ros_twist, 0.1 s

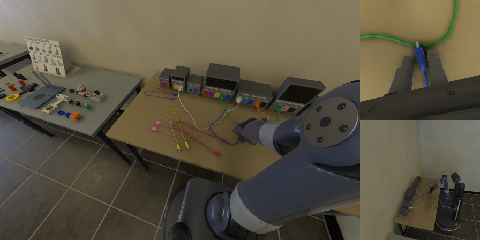R 431 -50 19, 44 -23 -87, -46 -89 0, 25. Base. Camera 12 177 593, 58 19 -79, 31 -95 0

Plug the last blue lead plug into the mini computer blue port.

twist: {linear: {x: 0.000, y: 0.000, z: 0.000}, angular: {x: 0.00, y: 0.00, z: 0.00}}
gripper: {position: 0.000}
cmd_vel: {linear: {x: 0.000, y: 0.000}, angular: {z: 0.00}}
